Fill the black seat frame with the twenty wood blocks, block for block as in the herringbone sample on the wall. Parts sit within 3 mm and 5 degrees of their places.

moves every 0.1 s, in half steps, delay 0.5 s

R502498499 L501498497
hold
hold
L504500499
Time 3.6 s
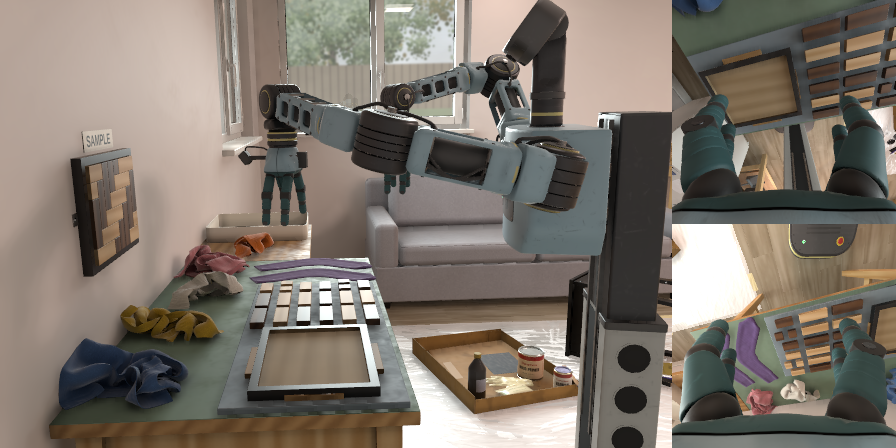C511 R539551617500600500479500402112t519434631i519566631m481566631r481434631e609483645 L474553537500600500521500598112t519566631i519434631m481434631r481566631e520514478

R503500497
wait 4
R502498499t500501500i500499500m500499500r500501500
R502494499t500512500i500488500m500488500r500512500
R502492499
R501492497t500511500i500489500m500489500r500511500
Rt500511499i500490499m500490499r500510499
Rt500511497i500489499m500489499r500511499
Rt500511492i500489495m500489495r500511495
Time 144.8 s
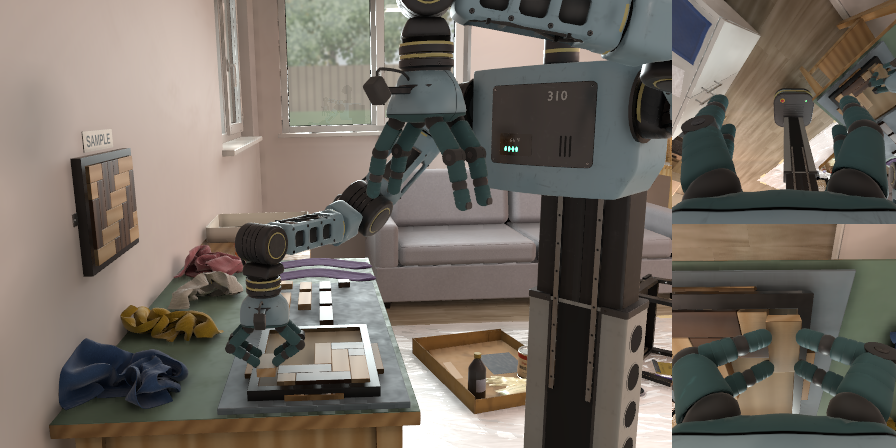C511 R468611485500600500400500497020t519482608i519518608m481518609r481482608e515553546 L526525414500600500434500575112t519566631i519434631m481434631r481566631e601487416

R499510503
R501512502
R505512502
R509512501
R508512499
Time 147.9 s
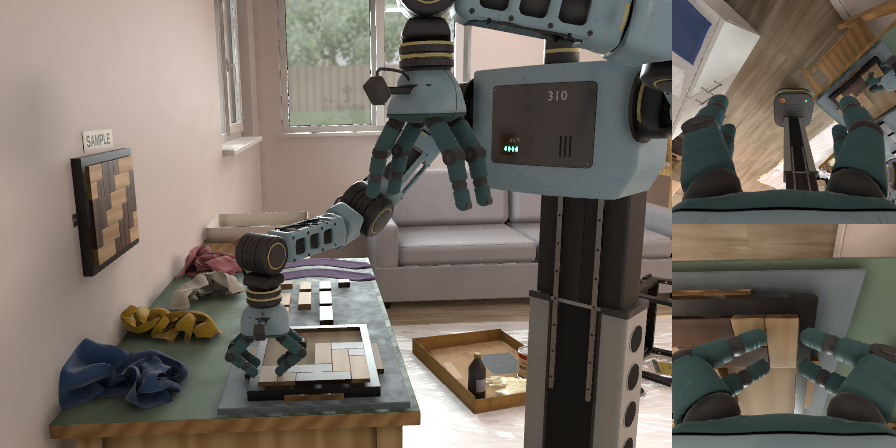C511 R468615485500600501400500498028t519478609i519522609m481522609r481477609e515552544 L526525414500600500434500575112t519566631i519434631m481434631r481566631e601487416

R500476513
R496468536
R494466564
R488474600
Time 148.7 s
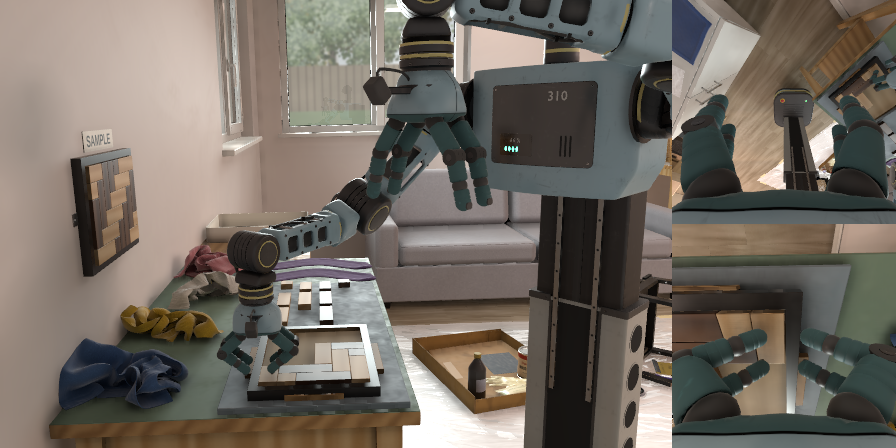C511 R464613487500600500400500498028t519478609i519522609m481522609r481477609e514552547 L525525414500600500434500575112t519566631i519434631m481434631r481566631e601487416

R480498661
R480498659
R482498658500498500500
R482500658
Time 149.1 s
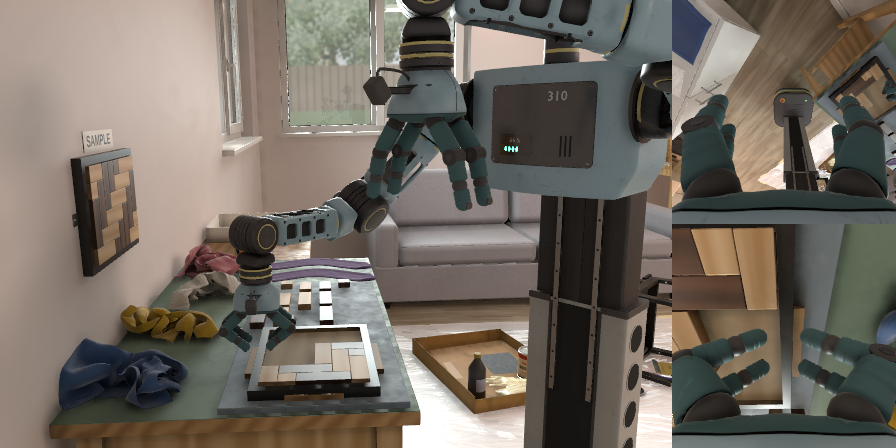C511 R461611507500600500400500498028t519478609i519522609m481522609r481477609e514554566 L526525414500600500434500575112t519566631i519434631m481434631r481566631e601487416

R481504656
R483510638
R486514618
R492514582
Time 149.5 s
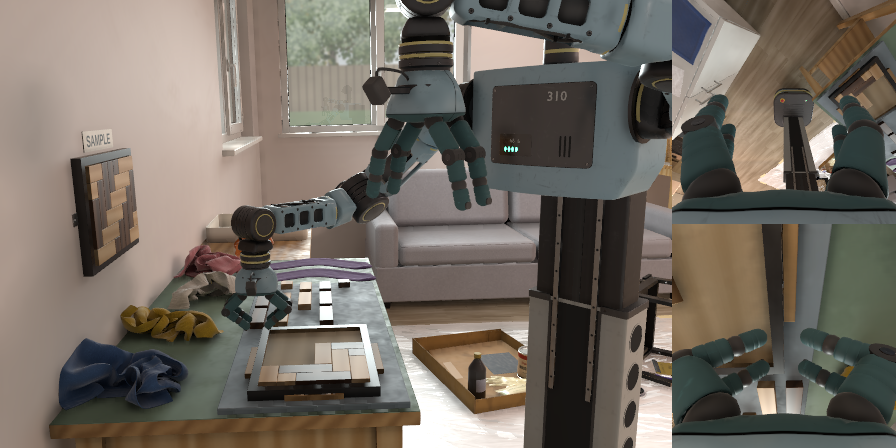C511 R458611533500600500400500498028t519478609i519522609m481522609r481477609e517550585 L525525414500600500434500575112t519566631i519434631m481434631r481566631e600487416

R496510553
R499504526
hold
hold
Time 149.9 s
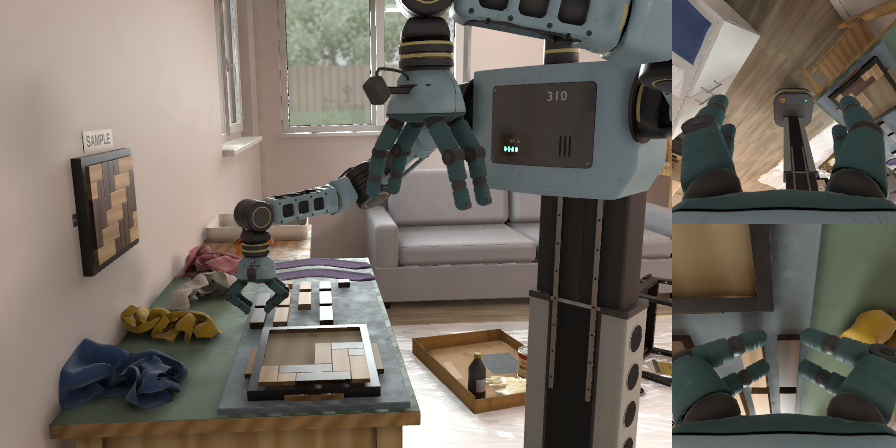C511 R455612554500600499400500497028t519478609i519522609m481522609r481477609e520546595 L525525414500600500434500575112t519566631i519434631m481434631r481566631e600487416

hold
hold
hold
hold
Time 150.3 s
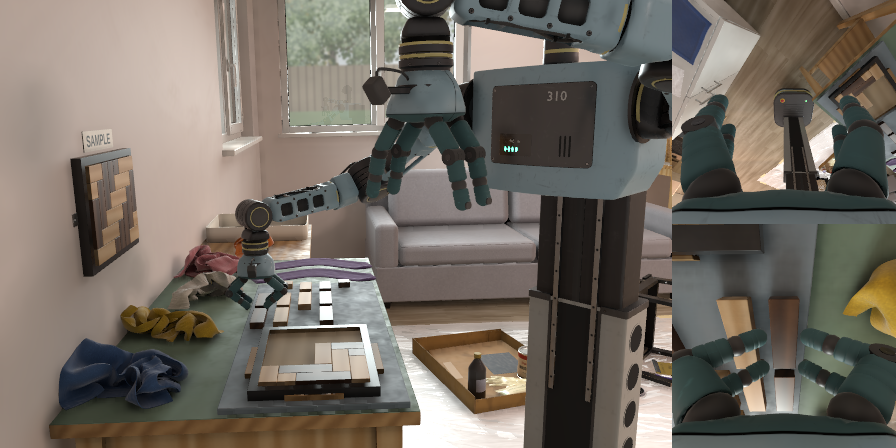C511 R453614565500600499400500497028t519478609i519522609m481522609r481477609e521544599 L525525414500600500434500575112t519566631i519434631m481434631r481566631e600487416

hold
hold
R504498499
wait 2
R504508499
R504518499
R504528499
R504532499503500501500
R502526499
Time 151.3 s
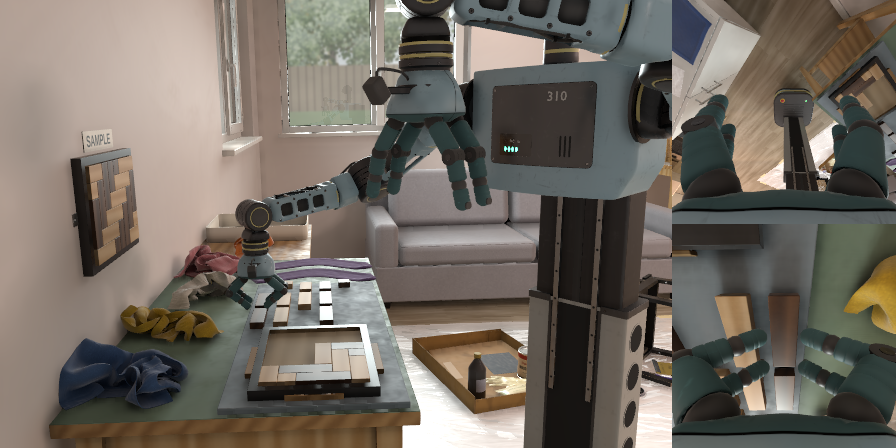C511 R453614566500600500400500497028t519478609i519522609m481522609r481477609e521544599 L525525414500600500434500575112t519566631i519434631m481434631r481566631e600487416

R502518499
hold
hold
hold
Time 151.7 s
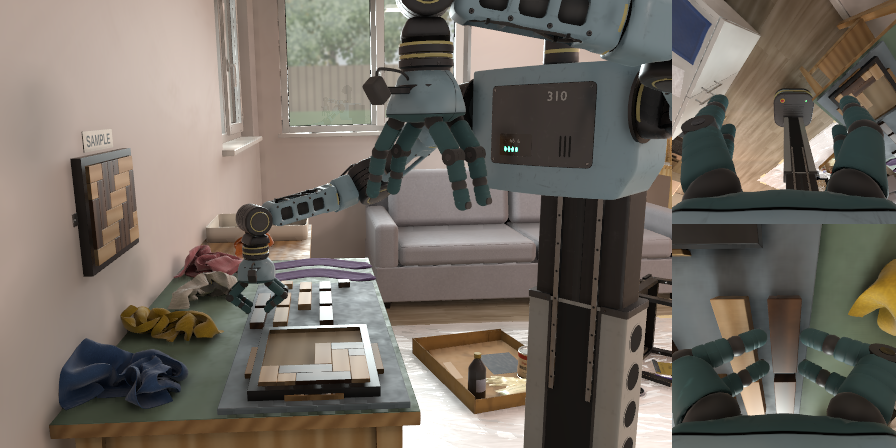C511 R453618565500600500400500497028t519478609i519522609m481522609r481477609e521546597 L525525414500600500434500575112t519566631i519434631m481434631r481566631e600487416

hold
Rt500505501i500495500m500495501r500505500
hold
Rt500505500i500500499m500495500r500505499
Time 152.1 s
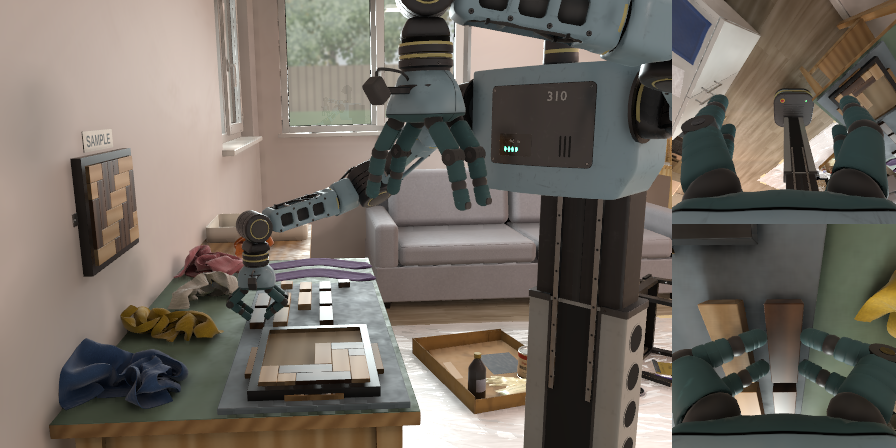C511 R453620565500600501400500497028t519478609i519522609m481522609r481477609e521546596 L525525414500600500434500575112t519566631i519434631m481434631r481566631e600487416

Rt500501498i500497498m500498498r500502498
Rt500502497i500495496m500496496r500503497
Ri500495497m500496497
Rt500503499i500496499m500496498r500503499
hold
R504498500i500496499m500496498r500504499
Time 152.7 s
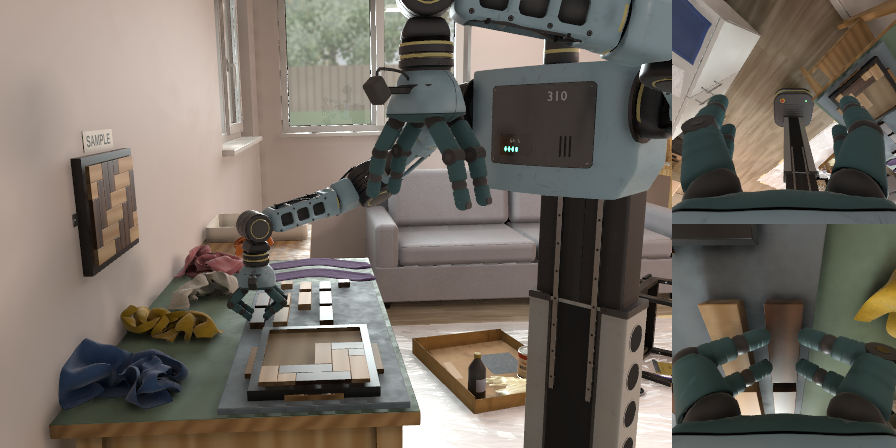C511 R453620565500600501400500497023t519481610i519521609m481519610r481481609e521546596 L526525414500600500434500575112t519566631i519434631m481434631r481566631e600487416

Rt500503499i500495499m500495498
R504496500t500504498i500494498m500494497r500505498
hold
R502494499i500493496m500493496r500506496
R502492499
R502486499t500506497i500492495m500492495r500508496
R503480501
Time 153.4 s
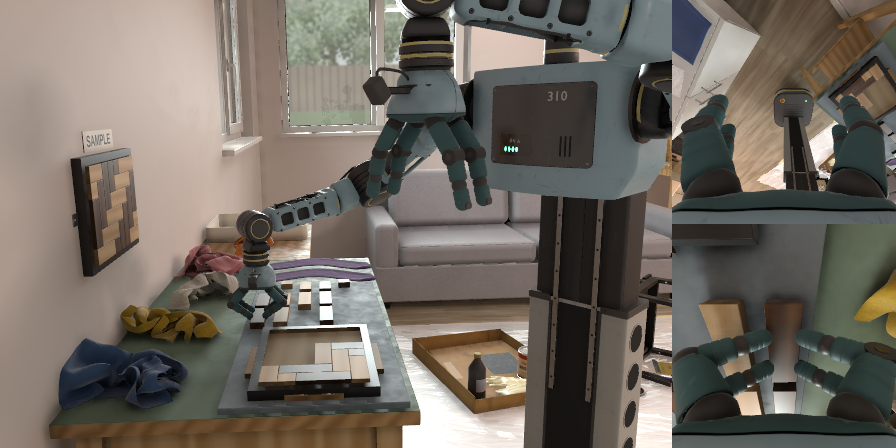C511 R453620565500600501400500497020t519482608i519518608m481518608r481482608e521546596 L525525414500600500434500575112t519566631i519434631m481434631r481566631e600487416

R504470500t500506496i500490494m500490494r500509495
R506460498500498500500
R514456491500490500500t500507495i500489493m500489493r500510493
R525456480499480498500
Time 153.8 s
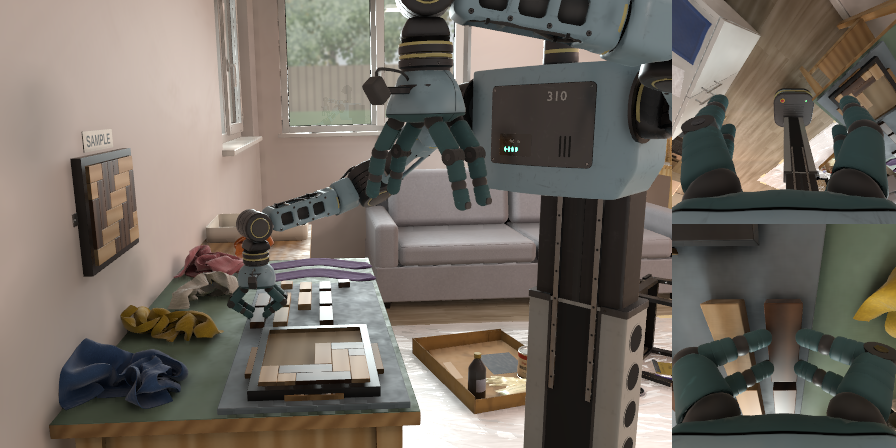C511 R453619565500600501400500497020t519482608i519518609m481518608r481482608e521546597 L525525414500600500434500575112t519566631i519434631m481434631r481566631e600487416

R539464467499464498500
R552474451499450498500
R563484440500440500500
R569492438500436500500
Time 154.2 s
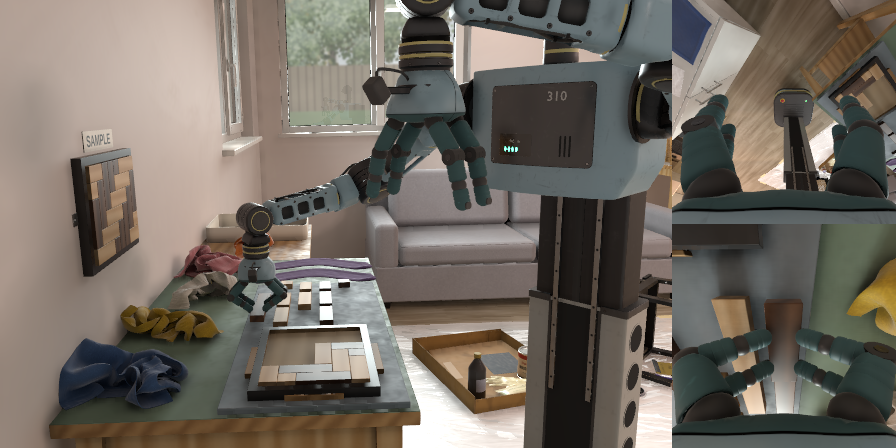C511 R454615565500600501400500496020t519482608i519518609m481518608r481482609e521545598 L525525414500600500434500575112t519566631i519434631m481434631r481566631e600487416

R570496436499434498500
R570498436497434499500
R570500436497432499500
R570498436497432499500
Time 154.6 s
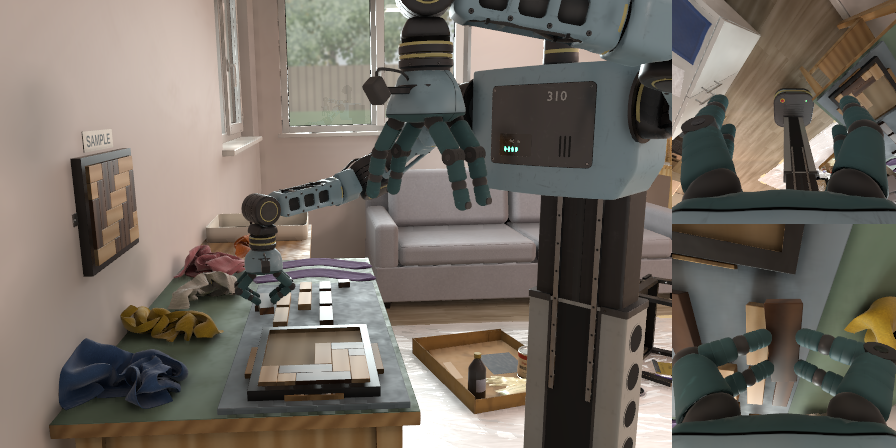C511 R461609558500600501404500472020t519482608i519518609m481518608r481482609e523542602 L525525414500600500434500575112t519566631i519434631m481434631r481566631e600487416

R570498436499432498500
R570498436499434498500
R570498436500434500500
R570498436500434500500
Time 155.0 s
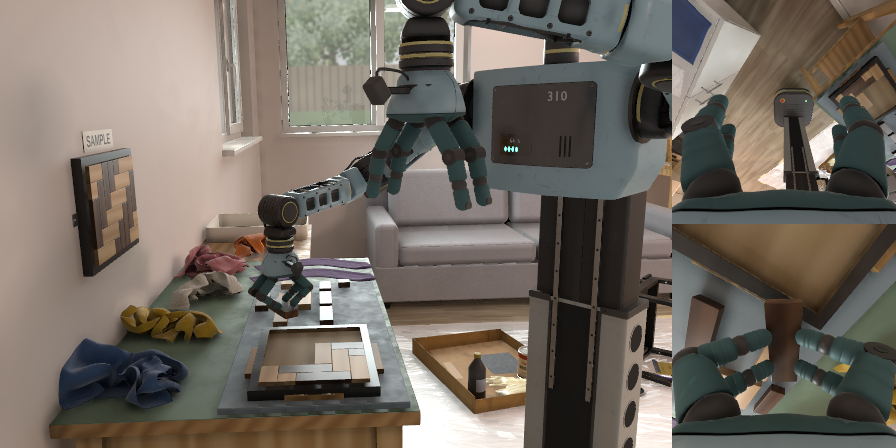C511 R471609548499600500420500440020t519482608i519518609m481518608r481482609e524542603 L525525414500600500434500575112t519566631i519434631m481434631r481566631e600487416

R570498436499432498500
R570498436499432498500
R565502440499438498500
R557508447498446501500
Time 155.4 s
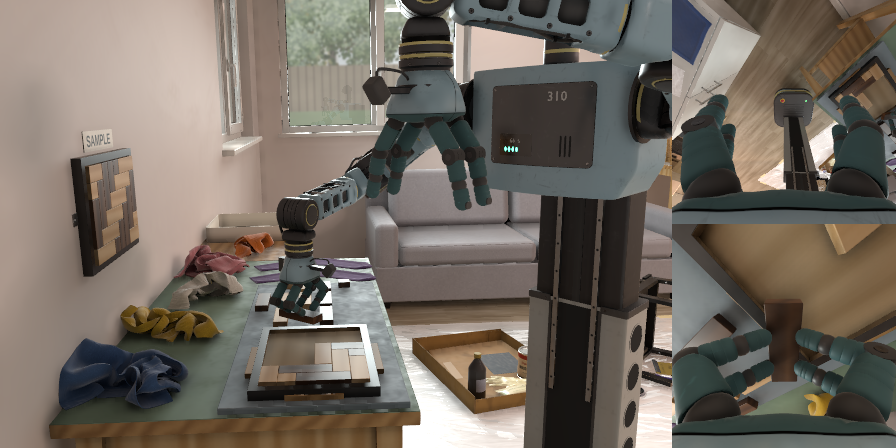C511 R482609538500600500448500415020t519482608i519518609m481518608r481482609e522542602 L525525414500600500434500575112t519566631i519434631m481434631r481566631e600487416

R544512458498458501500
R528512473498472501500
R518508485
R509502495499494498500
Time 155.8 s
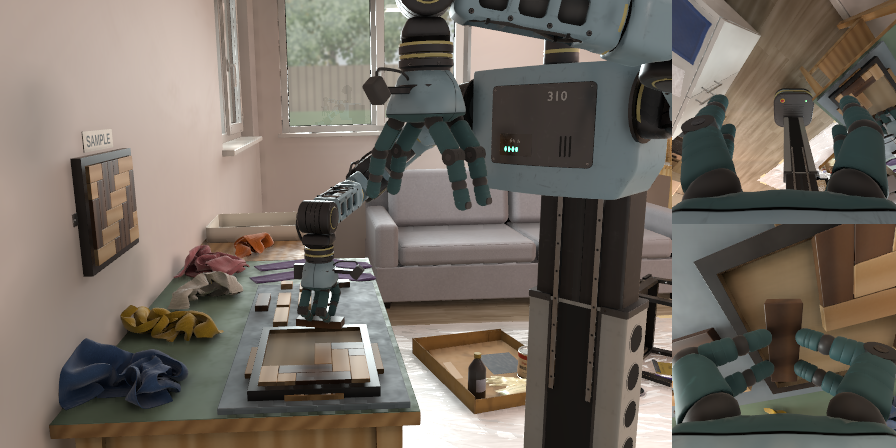C511 R493609528500600500483500401020t519482608i519518609m481518608r481482609e521544598 L525525414500600500434500575112t519566631i519434631m481434631r481566631e600487416

hold
hold
hold
hold
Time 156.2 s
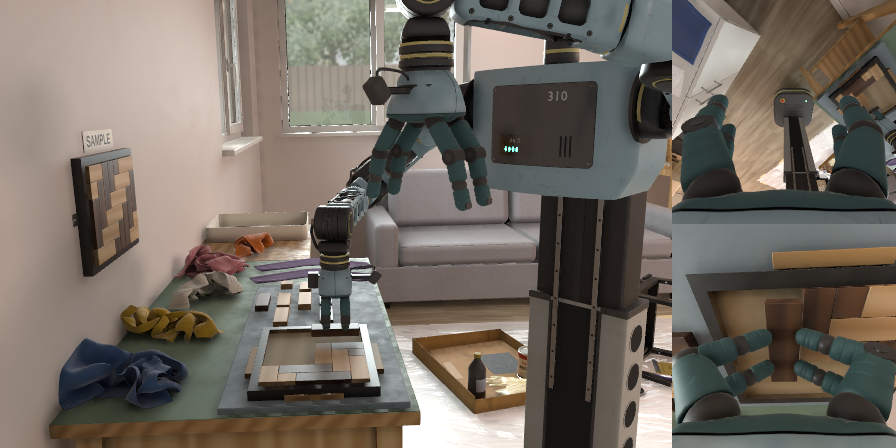C511 R498611522500600500501500400020t519482608i519518609m481518608r481482609e521547595 L525525414500600500434500575112t519566631i519434631m481434631r481566631e600487416

hold
hold
hold
R503500501
R503504501501498502500
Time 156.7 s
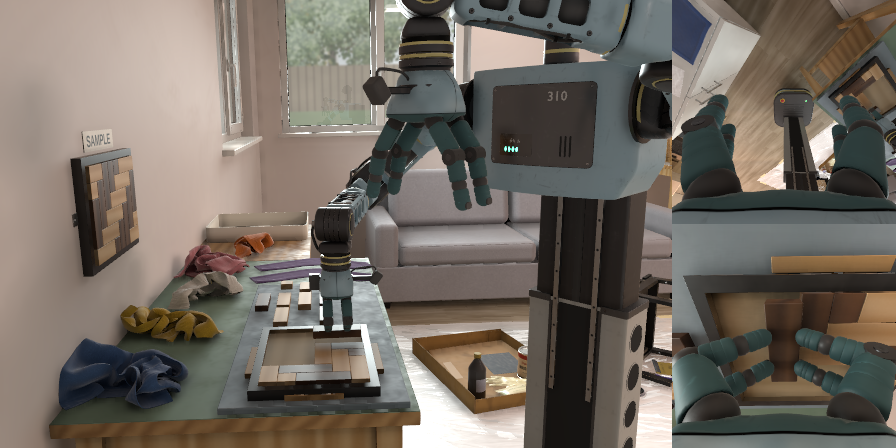C511 R499611522501600500503500400020t519482608i519518609m481518608r481482609e521547595 L525525414500600500434500575112t519566631i519434631m481434631r481566631e600487416

R503508503
R503510501
R503512501
R504512500
R504514500
R504514499
R506514498
R505510496
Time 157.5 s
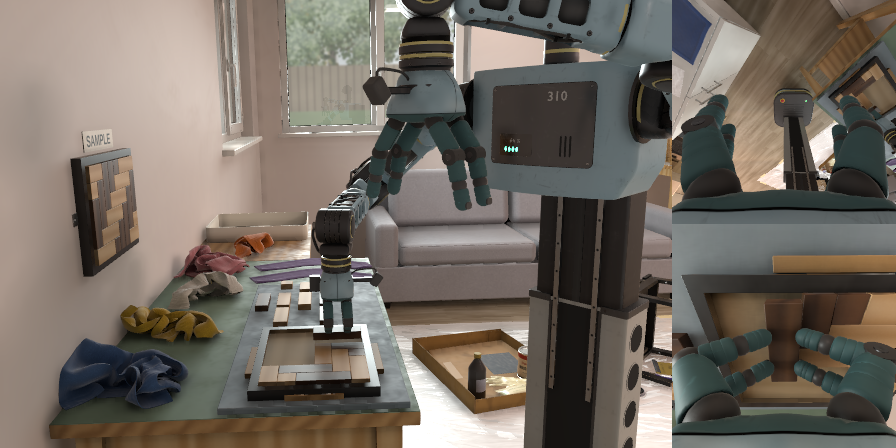C511 R499612522500600500504500400020t519482608i519518609m481518608r481482609e521547595 L525525414500600500434500575112t519566631i519434631m481434631r481566631e600487416

R506508498
hold
hold
hold
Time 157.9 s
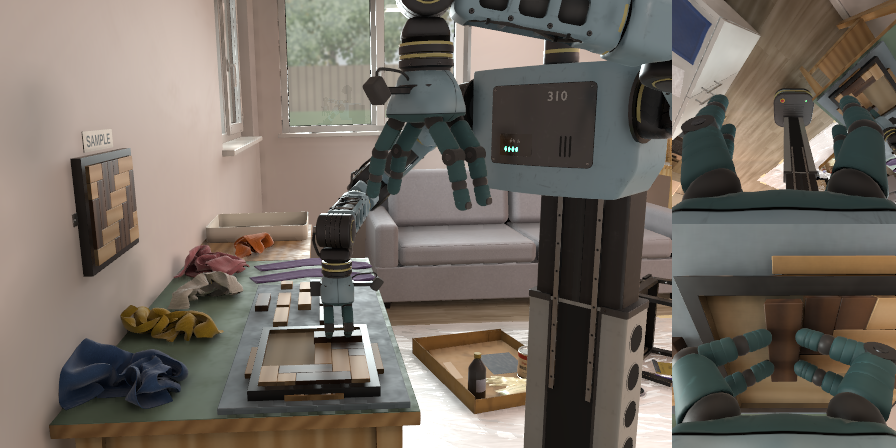C511 R499615522500600500504500400020t519482608i519518609m481518608r481482609e521548594 L525525414500600500434500575112t519566631i519434631m481434631r481566631e600487416

Rt500507496i500490494r500510495
Rt500503498i500495497m500495496r500505497
Rt500499500i500501500m500501500r500499500
Rt500497500i500503500m500503500r500497500
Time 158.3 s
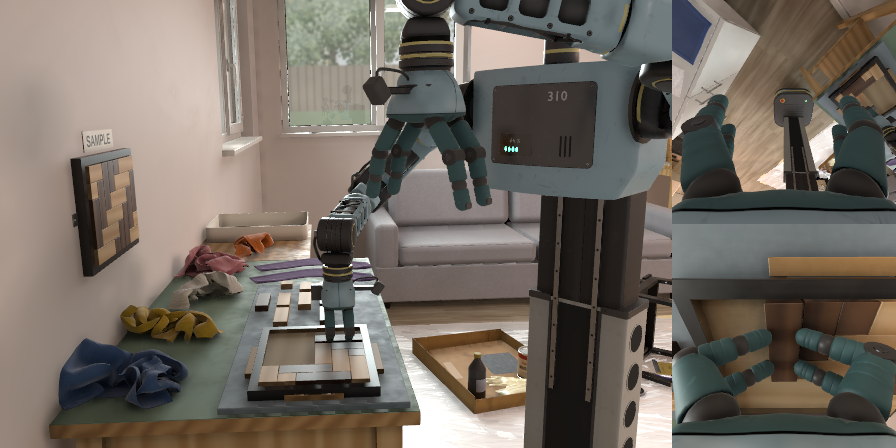C511 R499617522500600500504500400020t519482608i519518609m481518608r481482609e522549594 L525525414500600500434500575112t519566631i519434631m481434631r481566631e600487416

Rt500496500i500504500m500504500r500496500
hold
hold
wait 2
R499490503
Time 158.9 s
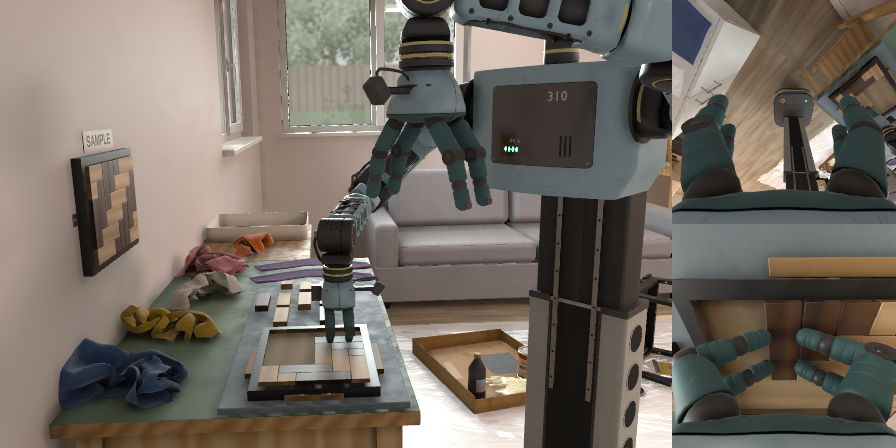C511 R500617522500600500504500400023t519480608i519519609m481519608r481481609e522549594 L525525414500600500434500575112t519566631i519434631m481434631r481566631e600487416

R498478505500502500500
R485468523500512500500
R470464547500526500500
R452472584500542500500
R439484623500558500500
R435492654500568500500t500500501m500501501e517406586
